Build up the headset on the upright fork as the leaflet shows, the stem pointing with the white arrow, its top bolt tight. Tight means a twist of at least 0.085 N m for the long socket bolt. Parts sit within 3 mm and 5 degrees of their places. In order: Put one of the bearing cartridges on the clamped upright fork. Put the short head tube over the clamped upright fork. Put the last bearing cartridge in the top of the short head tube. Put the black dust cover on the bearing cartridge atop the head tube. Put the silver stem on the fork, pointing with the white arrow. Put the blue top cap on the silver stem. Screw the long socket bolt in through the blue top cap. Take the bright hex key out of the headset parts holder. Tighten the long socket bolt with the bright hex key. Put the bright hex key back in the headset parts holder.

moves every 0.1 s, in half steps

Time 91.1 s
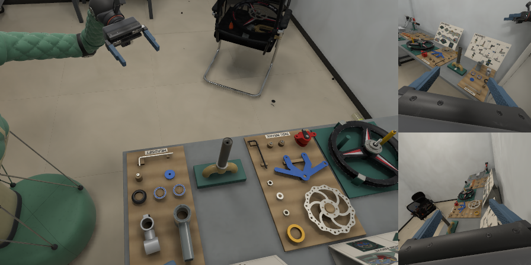C553 R504580252583523551549516414110e413523332 L463621414562528426423503437110e368690524

R497498499 L499498498
B500501499
B501503498
R498498496 L497496499 B503505496
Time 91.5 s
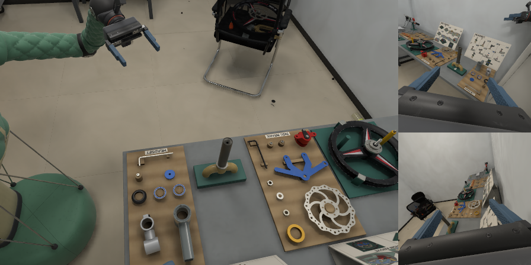C553 R503580252583523551549516414110e413523333 L463621414561528426423503437110e369691524

B504506494
B504508493
B504508494
B503506495
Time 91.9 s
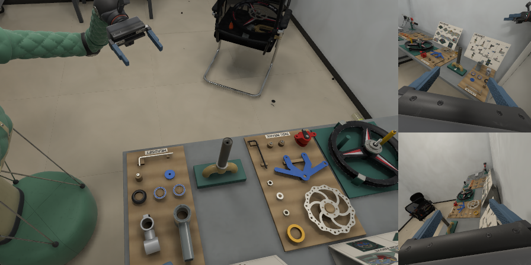C553 R503580252584523550547516413110e414523334 L466621415560528425421503438110e373690526

B502504496
hold
hold
L498498496
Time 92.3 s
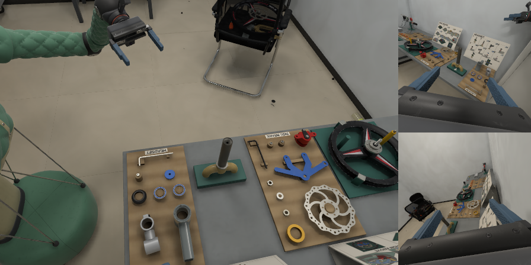C553 R502580251584523549547516413110e414523334 L466621414560528425421503439110e374690527

hold
hold
hold
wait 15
B502504500
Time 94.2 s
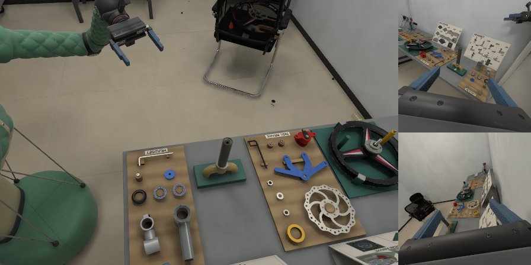C553 R502580251584523549547516413110e414523334 L466621414560528425421503439110e374691527

B506515500
B512529500
B517541500
B520548500
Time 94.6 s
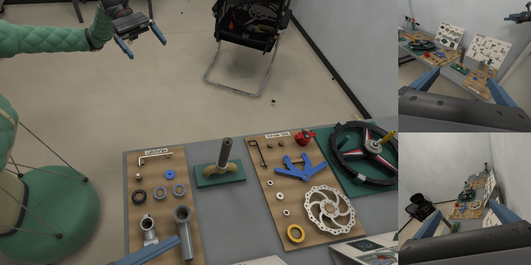C553 R505581262584523549547516413110e416523346 L469621425560528425421503439110e376691538

B519548500
B517542500
B513532500
B508519500
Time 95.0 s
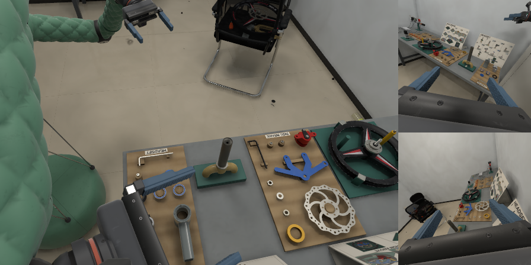C553 R509580282584524549546515413110e420523363 L473622445559527424421502439110e381690556

B506511495
B510516480
B517528461
B524537449
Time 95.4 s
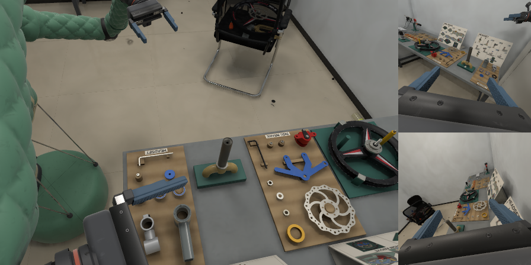C553 R504581276587523544541516410110e422523366 L477621441555528421418503443110e393691560

B526540446
B522534453
B514522469
hold
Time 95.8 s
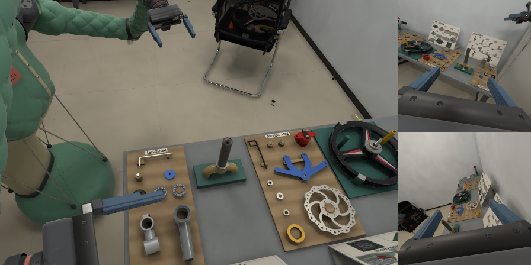C553 R495580270591524532529515406110e423523366 L490622437544527415411502454110e420690563

B502502496
B501500498
B501502497
B502503496
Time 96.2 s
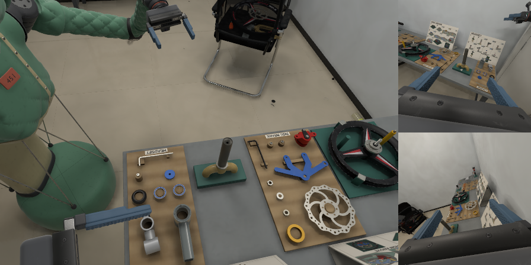C553 R492580266592523532528516405110e423523366 L489621434544528414410503456110e422690563

B502504495
B503505494
B503506492
B503506491
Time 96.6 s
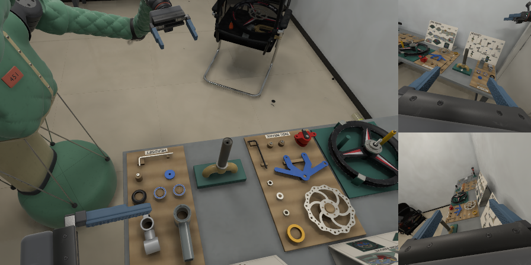C553 R492580266593523530527516405110e423523366 L492621434542527413410503457110e426691563

B504507491
B505508490
B505509488
B505509488
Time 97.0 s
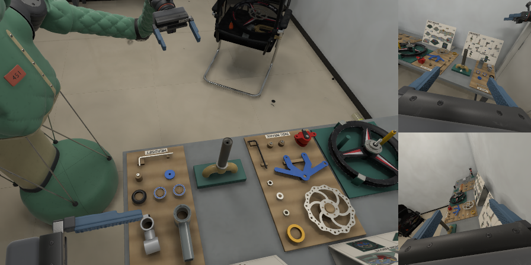C553 R489580264593523527524516404110e424523366 L494621432540528412409503460110e432691563

B506509488
B506509488
B505509488
B505509487
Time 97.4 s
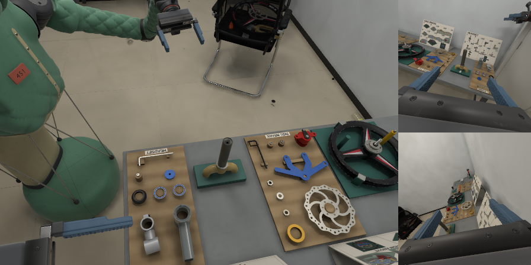C553 R486580262594523524520516403110e424523366 L497621429536528411407503463110e440691562

B506509487
B506510487
B506509488
B505509488
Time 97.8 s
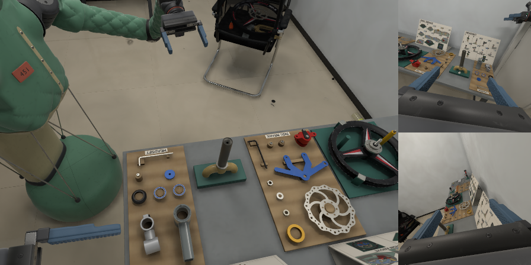C553 R482580260595523520517516403110e425523366 L500621426533528410406503467110e448691561

B505508489
B505508489
B504507490
B504507491
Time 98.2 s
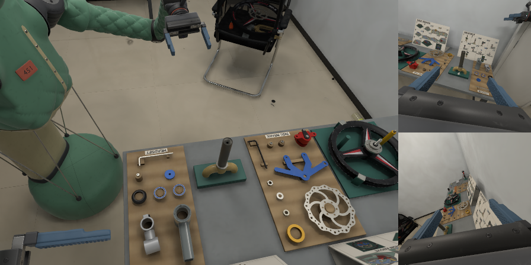C553 R479580258596523517514516402110e425523366 L502621424530528409405503470110e454691561

B504507492
B503506493
B503504493
B502503495
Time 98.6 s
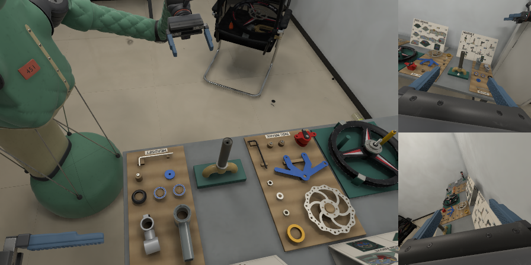C553 R477580257596523515511516402110e425523366 L503621422528527408404503472110e459691560

B502503496
hold
B501501498
hold
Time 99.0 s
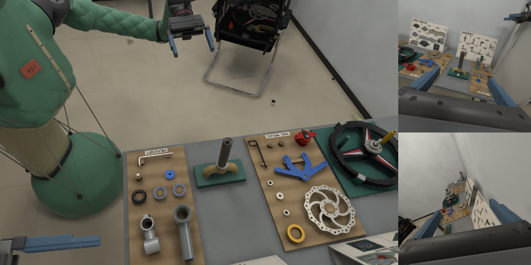C553 R476580256596523514511516402110e425523366 L504621421527528408404503473110e460691560

B500501499
B501502498
B502503497
B502503496
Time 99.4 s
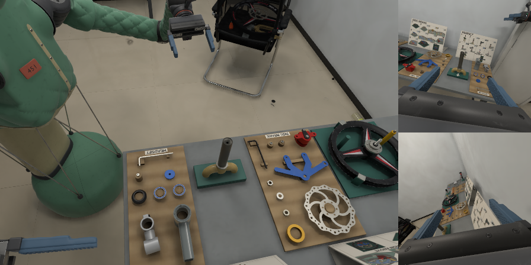C553 R475580256596523513510516402110e426523366 L504621421526528408404503473110e462691559

B502504495
B502504494
B502504494
B503504494
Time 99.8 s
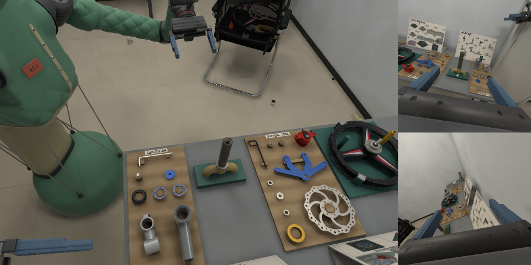C553 R474580255596523512508516402110e426523366 L505621420525528407403503475110e465691559

B503504495
B502504495
B501503496
B501502497
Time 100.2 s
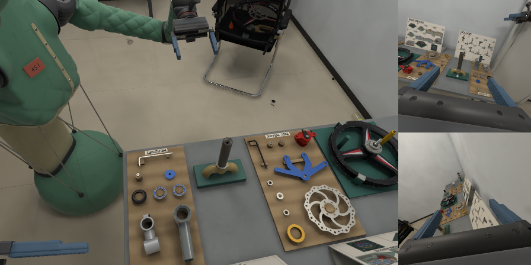C553 R472580254597523510507516401110e426523366 L506622418523528407403503476110e468691558

B501502498
hold
hold
hold
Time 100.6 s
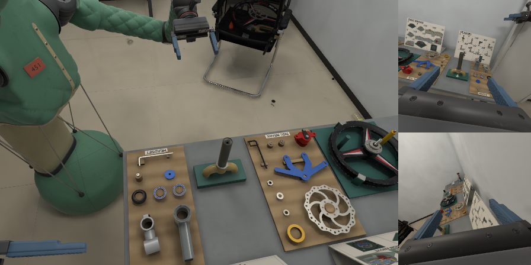C553 R472580254597523510507516401110e426523366 L506621418523528407403503477110e469691558

hold
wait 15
L496500495
L494502487503498501500
L491506478
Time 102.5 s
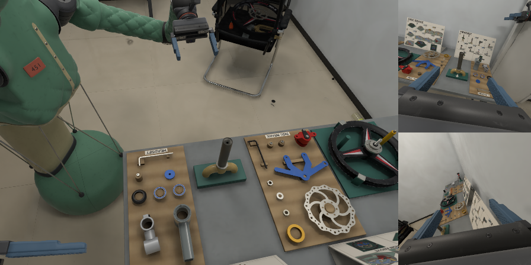C553 R472580254597523510507516401110e426523366 L506622417524528407403503476110e469691557

L488510466505496502493
L482518455506494504500
L478524442509492505486
L476530432511492504500
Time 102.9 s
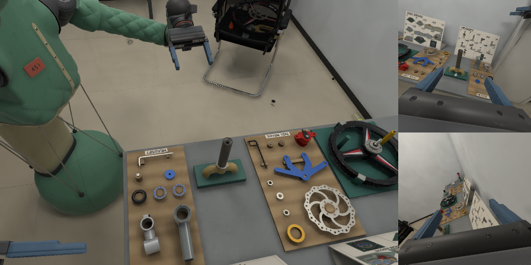C553 R472580254597523510506516401110e426523366 L503626408526533409404501472096e473691550

L473532422512492505493
L469536415512490507500
L468540407514488506493
L468540407516488506500
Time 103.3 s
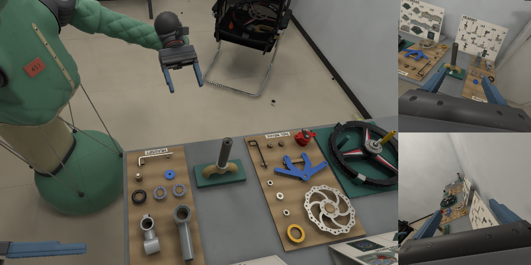C553 R472580254597523510506516401110e426523366 L498635390531542415406500466082e480692532

L467540409514488506493
L467540409514488506500
L467542409515488508493
L467540409515488508500
